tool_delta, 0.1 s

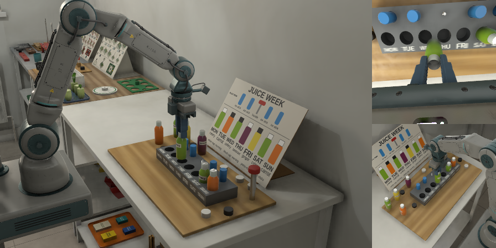R -11 564 1273, 0 100 0, 50 0 -87, 21. Base. Camera 1576, 0 38 92, 100 -1 0

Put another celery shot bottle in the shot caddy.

R515480511500500500479 B500500500
